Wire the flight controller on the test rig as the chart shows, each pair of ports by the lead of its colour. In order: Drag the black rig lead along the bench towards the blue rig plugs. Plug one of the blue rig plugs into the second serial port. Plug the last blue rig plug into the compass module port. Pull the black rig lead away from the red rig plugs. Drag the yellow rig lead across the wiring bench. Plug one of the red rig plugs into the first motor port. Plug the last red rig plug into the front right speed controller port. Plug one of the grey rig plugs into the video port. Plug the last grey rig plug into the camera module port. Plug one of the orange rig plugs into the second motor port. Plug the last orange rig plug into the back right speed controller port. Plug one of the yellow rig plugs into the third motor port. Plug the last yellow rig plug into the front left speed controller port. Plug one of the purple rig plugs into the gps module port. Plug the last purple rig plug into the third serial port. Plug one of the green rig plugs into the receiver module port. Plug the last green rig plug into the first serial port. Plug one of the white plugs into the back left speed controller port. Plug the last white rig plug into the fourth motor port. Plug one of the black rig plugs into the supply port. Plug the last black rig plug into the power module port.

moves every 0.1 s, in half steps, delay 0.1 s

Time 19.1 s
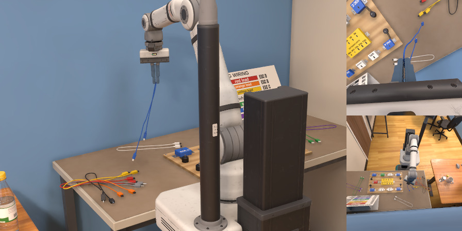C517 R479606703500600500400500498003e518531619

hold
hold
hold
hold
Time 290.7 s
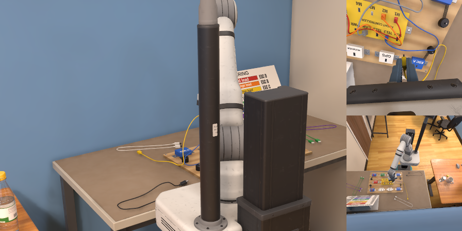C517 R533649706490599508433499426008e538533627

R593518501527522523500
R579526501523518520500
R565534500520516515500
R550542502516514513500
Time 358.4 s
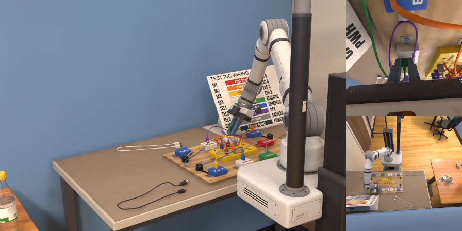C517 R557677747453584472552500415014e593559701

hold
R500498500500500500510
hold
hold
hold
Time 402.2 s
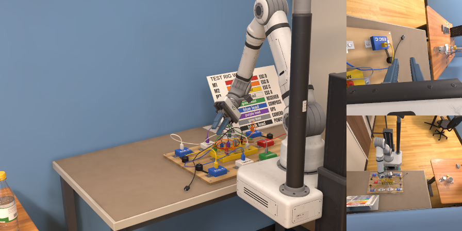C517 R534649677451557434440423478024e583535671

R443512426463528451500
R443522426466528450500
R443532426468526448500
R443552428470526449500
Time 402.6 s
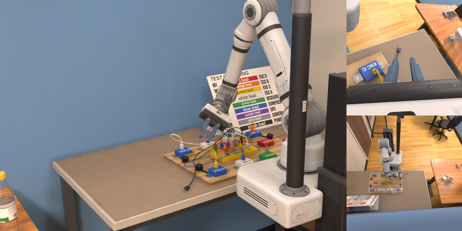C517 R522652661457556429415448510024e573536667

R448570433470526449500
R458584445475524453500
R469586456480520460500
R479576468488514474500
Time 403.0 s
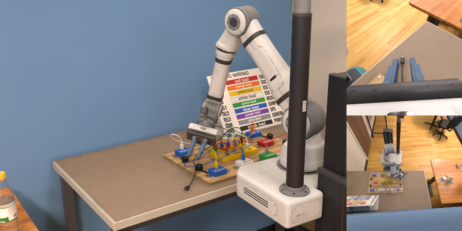C517 R511665647464555424407485533024e556545669

R487560478494508485500
R494534487
R499512496
R500500502500500500500
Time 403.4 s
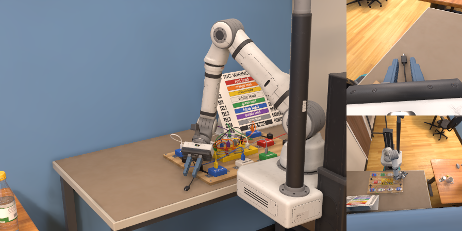C517 R508678642467555423408500540024e546555672

hold
R500500500
R501502496
R496512485500502502500
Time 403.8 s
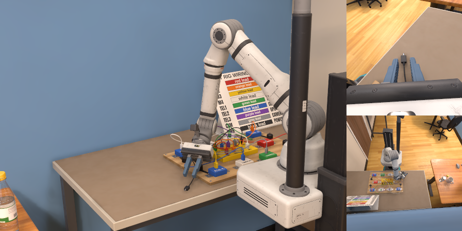C517 R508678642467555423408500540024e546555672

R490524472
R489532468
R490532472
R493524483
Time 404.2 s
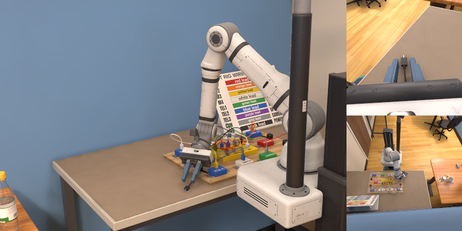C517 R507682638466554423409500540024e542558671

R495516493
R498508498
hold
hold
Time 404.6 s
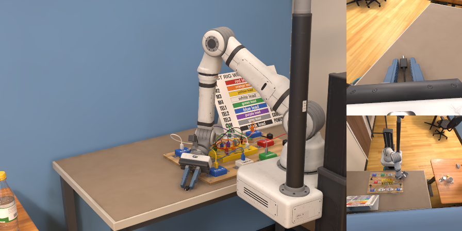C517 R506686635466554423409500541024e539561671

hold
R500502500500500500476
hold
R500500500
hold
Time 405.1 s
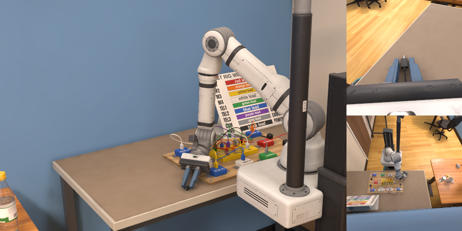C517 R506686635466554423408500540015e539562671

hold
hold
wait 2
R504470503502500502500
R507436505503498507500
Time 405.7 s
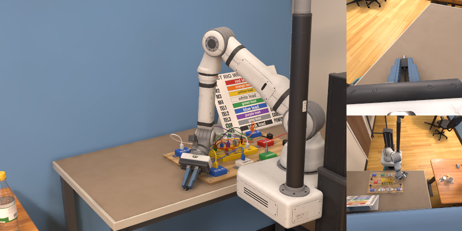C517 R506686635466554423409500540014e539561671

R516408513509490518500
R524398524515484531500
R538400543522480540500
R552408555527476545500
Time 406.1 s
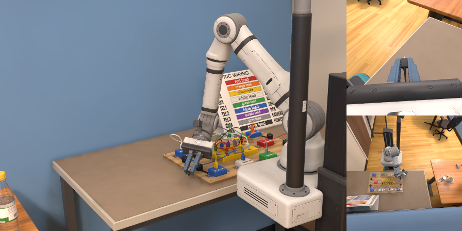C517 R508669638464555425407486535014e551547666

R562424567529474545500
R569444576533472546500
R570462580533472546500
R570476580535470544500
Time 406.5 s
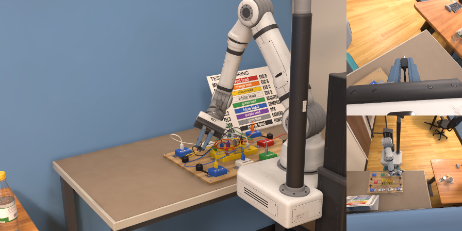C517 R520653652458558430413451512014e571534662

R570486578538470543500
R570492578540470543500
R568496578540468541500
R566498580541468537500
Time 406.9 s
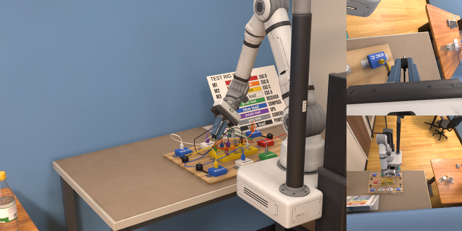C517 R535649668453561437434428479014e584531663

R566500580541466535500
R568502578543466535500
R568502578543466533500
R568502580546464532500
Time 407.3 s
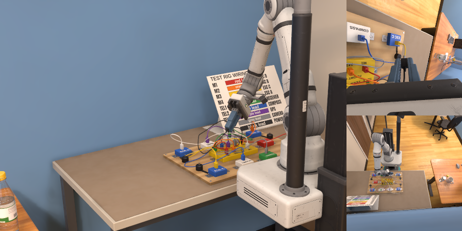C517 R549648684450566444463426444014e592531666

R570504582546462528500
R573506585546462526500
R575506589545462523500
R578508592545460522500
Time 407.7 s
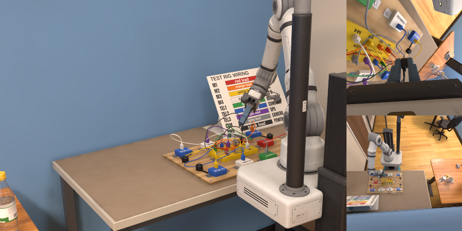C517 R564649700449573454495444417014e599532670

R580514594545460520500
R580522594544460517500
R578538592540460513500
R571554585537464510500
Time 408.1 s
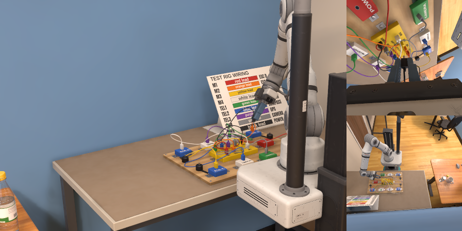C517 R581651719450579463527474407014e606536676

R554570566531470507500
R536578542525476506500
R517576523516484503500
R506564513510490502500
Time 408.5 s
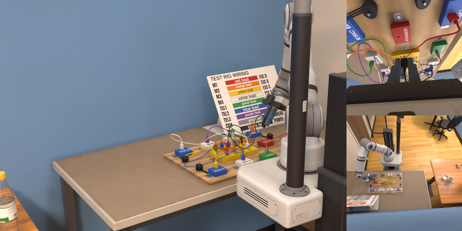C517 R593664732453583471548496412014e612544688

R501538504
R502514500
hold
R500500500
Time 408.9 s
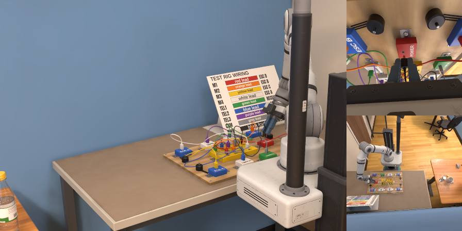C517 R593672734453584472552500415014e613549693

hold
R498506502500500498500
R500510502
R500514502
R500514500
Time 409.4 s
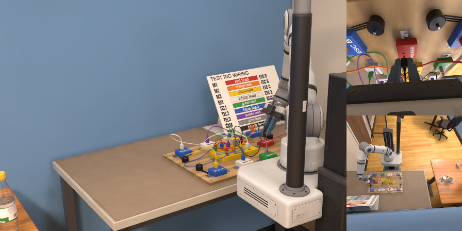C517 R593673734454585472552500414014e613549693

R500518500
R500522500
R500526500
R500528500
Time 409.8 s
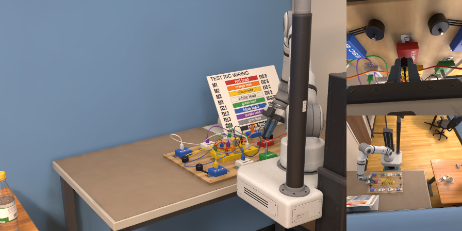C517 R593676734454584472552500415014e613551695

R500522500
R500520500
R500512500
R500502500
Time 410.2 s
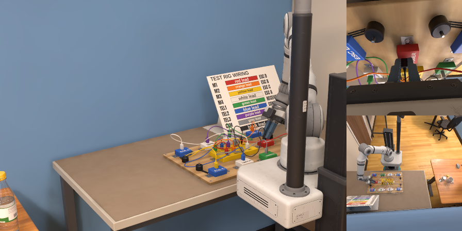C517 R593677734453584472552501415014e613552696

R500500500
hold
R500500500500500498500
hold
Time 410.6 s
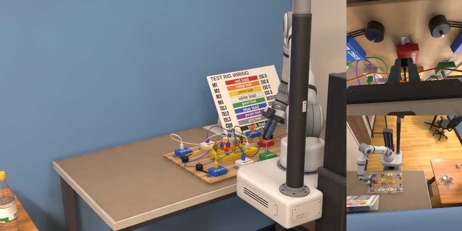C517 R593677734454584472552500415014e613552695

hold
R500500500500500500510
hold
hold
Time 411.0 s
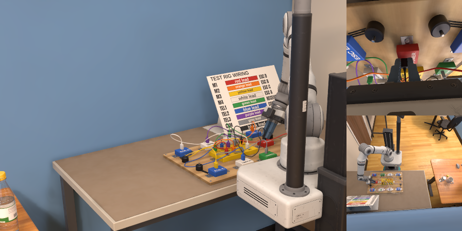C517 R593677734454585472552500415016e613552695

hold
hold
hold
R506468503
R511432506
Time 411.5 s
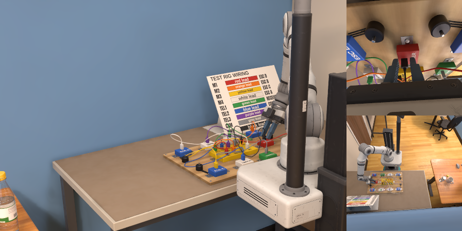C517 R593677734455585472552500415024e613552695

R515400505
R517386497
R514384474
R513392445
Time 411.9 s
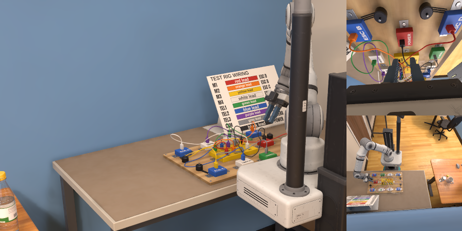C517 R596656735455585473552500414024e613543686

R512418413
R512444390
R512462387
R509470410
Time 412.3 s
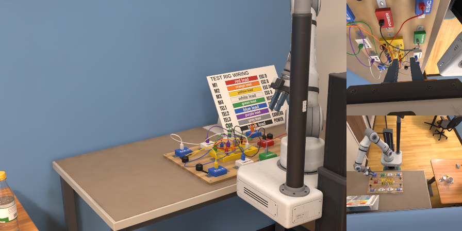C517 R599640716454585473552500414024e612530665

R501480492
R492488576
R487496619
R486498611
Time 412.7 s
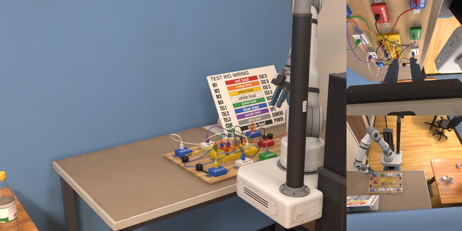C517 R598636719454585472552500415024e611528660

R490498588
R493500568
R496500540
hold
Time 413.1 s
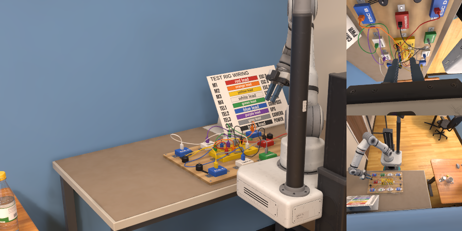C517 R597636736454584472552500415024e612535674

hold
hold
R471512491
R441522478
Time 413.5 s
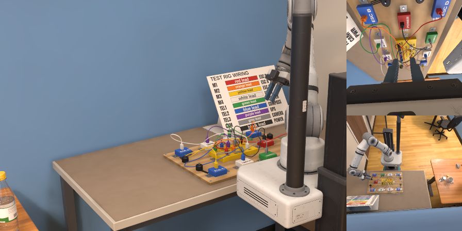C517 R596636736454585472552500415024e612535675

R414536468502500502500
R405548464501500504500
R406566465
R414578470500500502500
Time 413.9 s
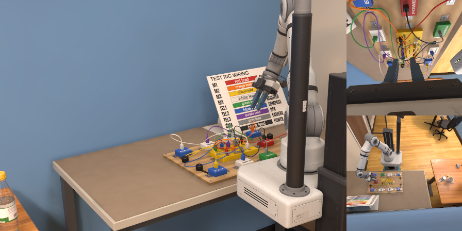C517 R578645730453584472552501415024e606534674

R435588475
R455590480498502500500
R472578485
R480560489
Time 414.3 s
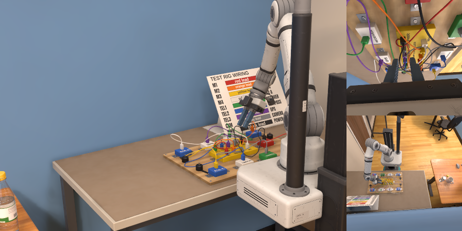C517 R566663725453584472552500414024e599539681

R489532492
R496510497
hold
hold
R492518497500500498500
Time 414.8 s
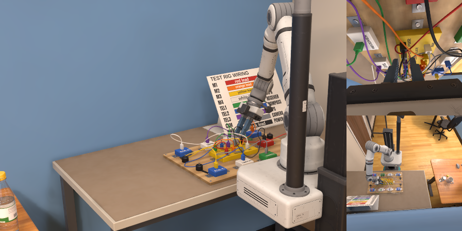C517 R564669724453584472551500414024e597543686

R483534491
R482538489
R485528492
R491518492
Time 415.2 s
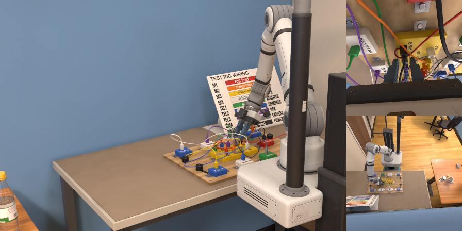C517 R561674722454584472551500414024e595545689

R493510495
hold
hold
hold
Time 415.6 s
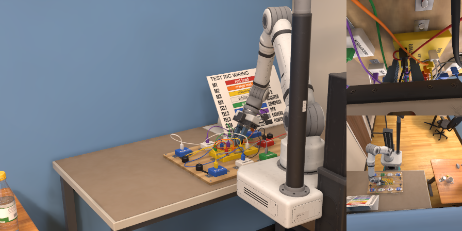C517 R560677721454584472551500414024e594547690

hold
R500500500500500498476
hold
hold
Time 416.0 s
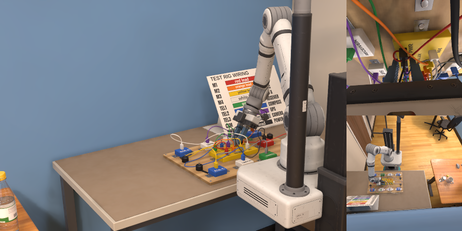C517 R560677721454584472551499414024e594547690

hold
hold
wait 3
R500504500500500502500
R500508500
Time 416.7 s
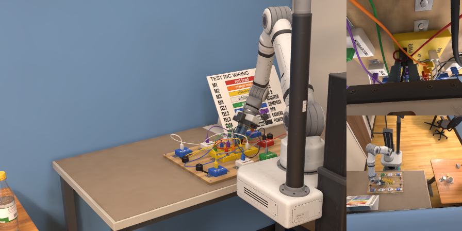C517 R560677721455585472551499414014e594546690

R500516500500500502500
R500524500
hold
hold
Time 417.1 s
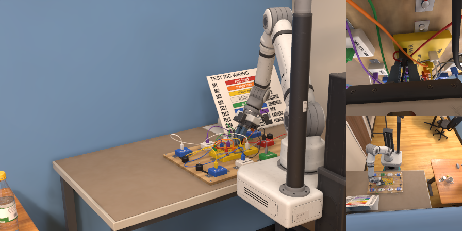C517 R560677721452583471552500414014e594547691

R500512500501500496500
R500502500
R500498500
hold
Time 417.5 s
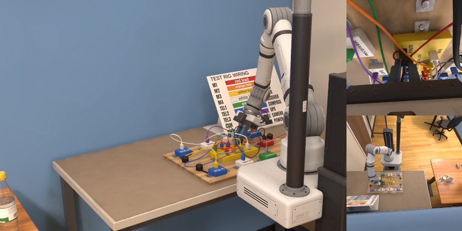C517 R560677721453583471552500414014e594547691

hold
hold
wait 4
R500496500500500500510
hold
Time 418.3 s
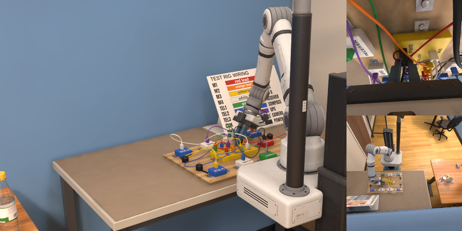C517 R560677721454584472552500414014e594547690

hold
hold
hold
hold
hold
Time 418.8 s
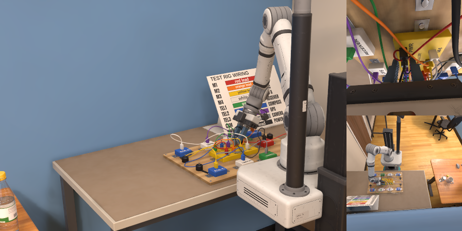C517 R560677721454584472552500414024e594547690

hold
hold
hold
R500502500
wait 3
R506490503
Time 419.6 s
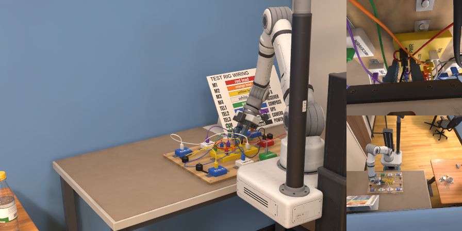C517 R560677721454584472552500414024e594547690

R513480506
R520464511
R524452514
R524436514
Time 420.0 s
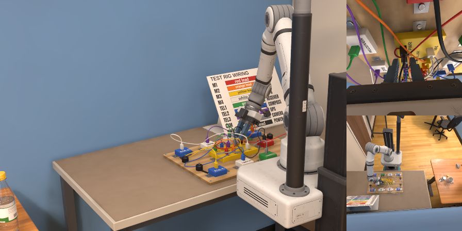C517 R563672723453584472552500414024e596545688

R524424512
R528404515
R538390516500500498500
R559396522
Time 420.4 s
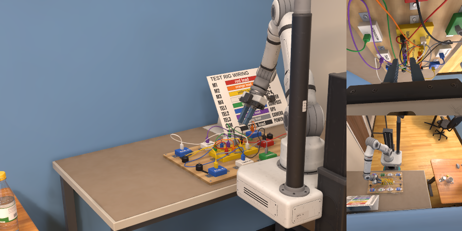C517 R568654726453584472552500414024e599538680

R581414527
R596442534
R597466536
R582480530
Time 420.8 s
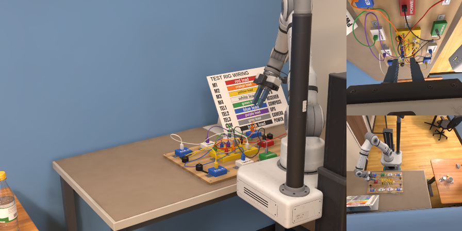C517 R585638732454584472552500414024e606533672

R563488522
R535494512
R513498506
hold
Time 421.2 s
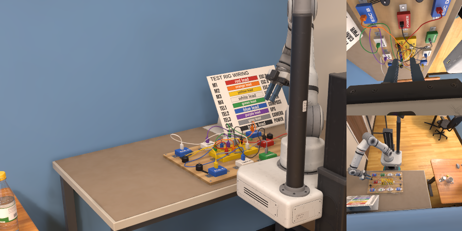C517 R597636736454584472552500414024e612535675

R498500500
hold
hold
hold
hold
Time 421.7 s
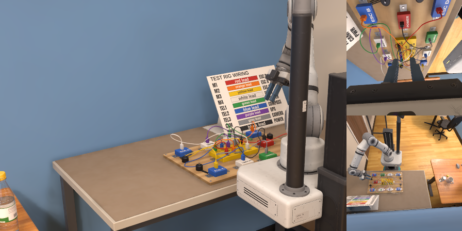C517 R596636736454584472552500414024e612535675

hold
hold
hold
hold
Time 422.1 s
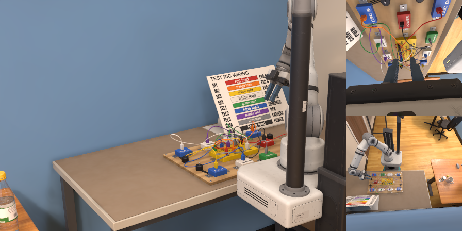C517 R596636736454584472552500414024e612535675

hold
hold
hold
hold
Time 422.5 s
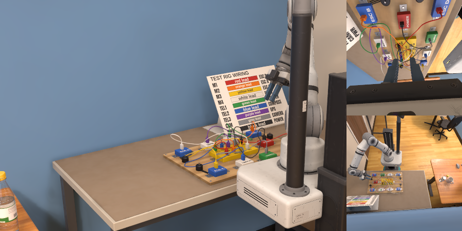C517 R596636736454584472552500414024e612535675

done
